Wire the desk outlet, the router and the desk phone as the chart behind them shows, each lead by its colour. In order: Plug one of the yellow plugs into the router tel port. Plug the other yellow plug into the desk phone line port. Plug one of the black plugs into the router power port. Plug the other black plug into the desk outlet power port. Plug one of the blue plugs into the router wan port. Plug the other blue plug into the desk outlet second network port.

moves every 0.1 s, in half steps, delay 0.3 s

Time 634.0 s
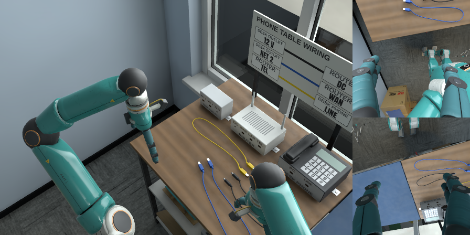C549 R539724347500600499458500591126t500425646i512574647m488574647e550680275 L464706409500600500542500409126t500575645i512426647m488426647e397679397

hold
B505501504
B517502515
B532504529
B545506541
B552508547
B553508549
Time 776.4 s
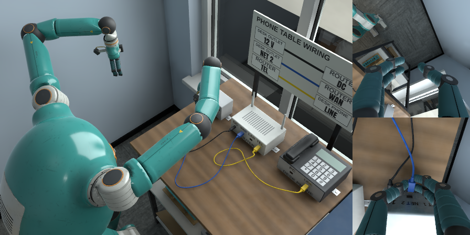C549 R513782504487599496424493565007t500488645i512512647m488512647e503725435 L418761552500600500494500600027t500523646i512478647m488478646e343703545

R502500501
R503500502
R503500504
R504500505
R505500503
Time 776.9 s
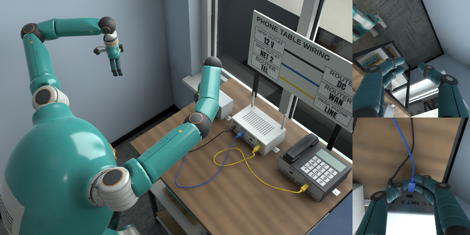C549 R514782505487599496424493565007t500488645i512512647m488512647e502725435 L418761552500600500494500600027t500523646i512478647m488478646e343703545

R505500503500500500500
hold
hold
R504502500
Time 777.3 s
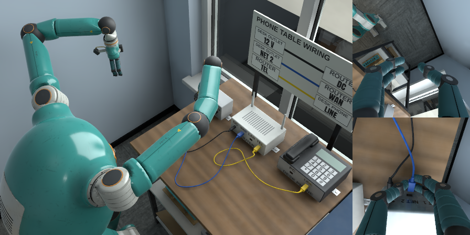C549 R514782505487599496424493565007t500488645i512512647m488512647e501725436 L418761552500600500494500600027t500523646i512478647m488478646e343703545

hold
R503502499
R500502500
hold
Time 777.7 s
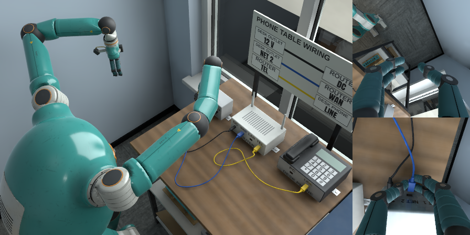C549 R514782505487599496424493565007t500488645i512512647m488512647e501725436 L418761552500600500494500600027t500523646i512478647m488478646e343703545

R500500500
R498496499
R500494500
R502496501
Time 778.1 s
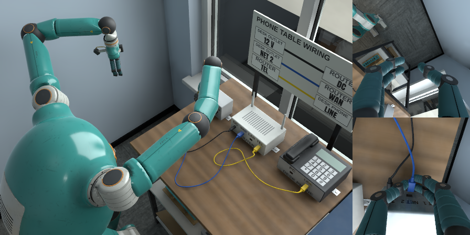C549 R514782505487599496424493565007t500488645i512512647m488512647e502725436 L418761552500600500494500600027t500523646i512478647m488478646e343703545

R503500502
R505500503
R505500503
R504502505
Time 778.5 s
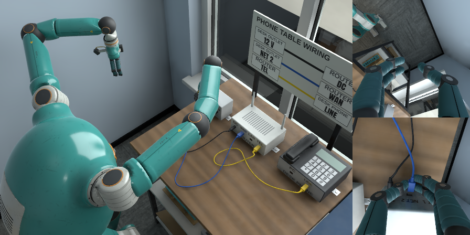C549 R514781505487599496424493565007t500488645i512512647m488512647e501725436 L418761552500600500494500600027t500523646i512478647m488478646e343703545

hold
R507502504
hold
R505500503
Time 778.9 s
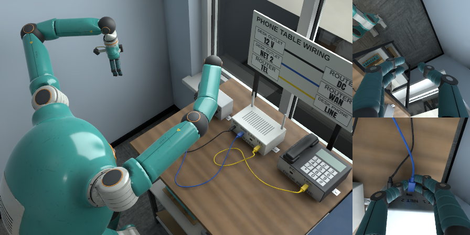C549 R514781505486599495424493565007t500488645i512512647m488512647e501725437 L418761552500600500494500600027t500523646i512478647m488478646e343703545

hold
R504502500
R503504499
hold
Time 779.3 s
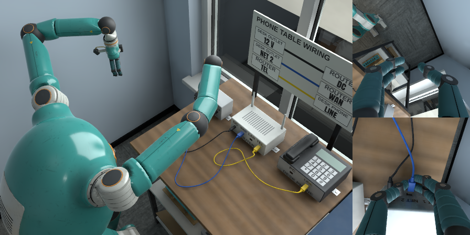C549 R514781505486599495424493565007t500488645i512512647m488512647e501725437 L418761552500600500494500600027t500523646i512478647m488478646e343703545

R506500501
hold
R505500503
R507502504
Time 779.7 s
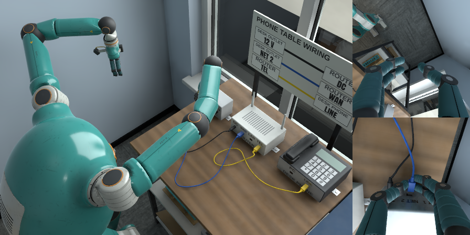C549 R514781505487599496424493565007t500488645i512512647m488512647e501725436 L418761552500600500494500600027t500523646i512478647m488478646e343703545

R507504499
R504504500
hold
hold
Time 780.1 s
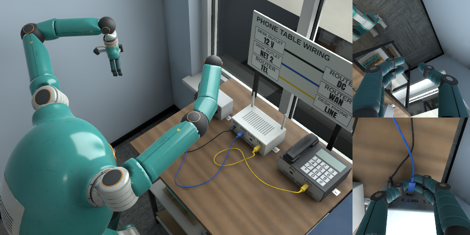C549 R514781505486599496424492565007t500488645i512512647m488512647e501725436 L418761552500600500494500600027t500523646i512478647m488478646e343703545

R506500501
hold
R506502501
R504506500
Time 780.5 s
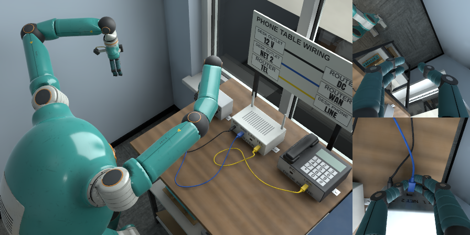C549 R514781505487599496424493565007t500488645i512512647m488512647e501725436 L418761552500600500494500600027t500523646i512478647m488478646e343703545

R504510500
R505508498
R503506499
hold
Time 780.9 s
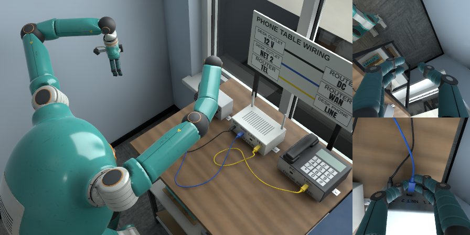C549 R514782505487599496424492565007t500488645i512512647m488512647e501725436 L418761552500600500494500600027t500523646i512478647m488478646e343703545

R502506501
R497500501
R499498502
R501496503
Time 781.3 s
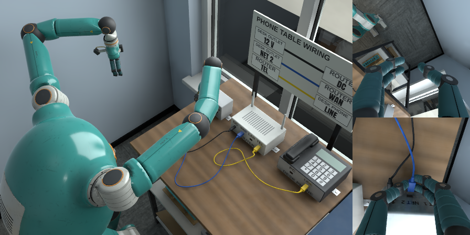C549 R514783505487599496424493565007t500488645i512512647m488512647e502726436 L418761552500600500494500600027t500523646i512478647m488478646e343703545

R503498504
R503498504
hold
R504500505
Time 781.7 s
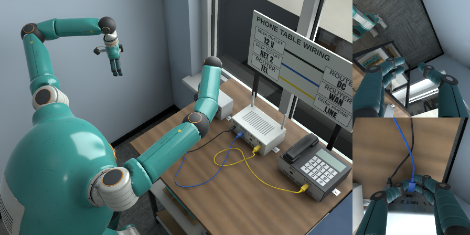C549 R514782505487599496424493565007t500488645i512512647m488512647e501725436 L418761552500600500494500600027t500523646i512478647m488478646e343703545

R503500504
R500498500
R502500501
R503500502
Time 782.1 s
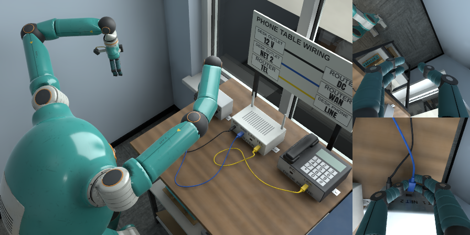C549 R513782506487599495424493565007t500488645i512512647m488512647e501725437 L418761552500600500494500600027t500523646i512478647m488478646e343703545

R505500503
hold
hold
hold
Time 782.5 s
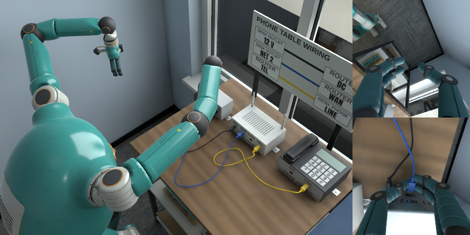C549 R513782506487599496424493565007t500488645i512512647m488512647e501725437 L418761552500600500494500600027t500523646i512478647m488478646e343703545

R503498502
hold
hold
hold
R505500503
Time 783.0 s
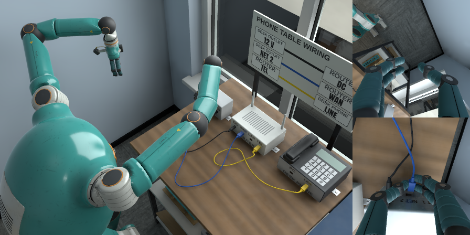C549 R514781506487599495424493565007t500488645i512512647m488512647e501725437 L418761552500600500494500600027t500523646i512478647m488478646e343703545

hold
R504498500
hold
R504500500
hold
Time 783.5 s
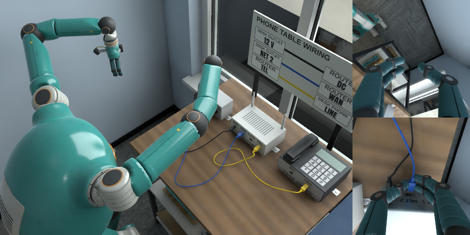C549 R514781506487599495424493565007t500488645i512512647m488512647e501725437 L418761552500600500494500600027t500523646i512478647m488478646e343703545

R505500503
R507500504
hold
R506500497
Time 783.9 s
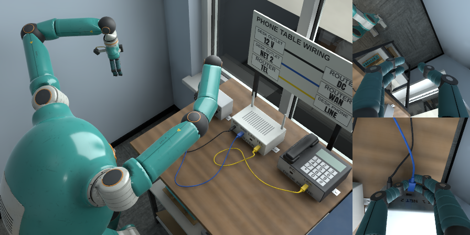C549 R514781505486599495424493565007t500488645i512512647m488512647e501725437 L418761552500600500494500600027t500523646i512478647m488478646e343703545

R505500498
R506500501
hold
R507500504
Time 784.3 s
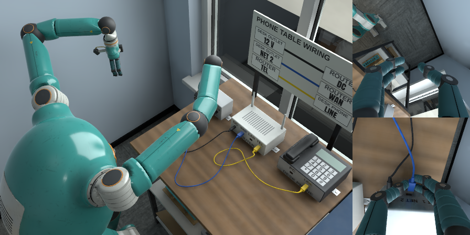C549 R514781505486599495424493565007t500488645i512512647m488512647e501725436 L418761552500600500494500600027t500523646i512478647m488478646e343703545

hold
R507500499
R505502498
hold
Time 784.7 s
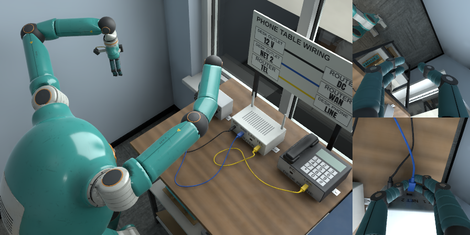C549 R514781505486599495424493565007t500488645i512512647m488512647e500725437 L418761552500600500494500600027t500523646i512478647m488478646e343703545

hold
R505500503
R507502504
R508502502
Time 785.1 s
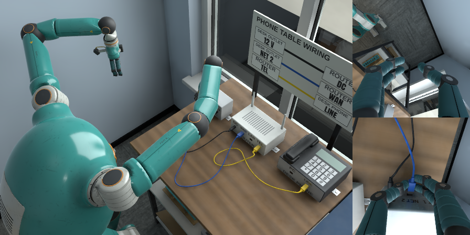C549 R514781505486599496424493565007t500488645i512512647m488512647e501725436 L418761552500600500494500600027t500523646i512478647m488478646e343703545

R508502498
R509504496
R506504497
R504504497
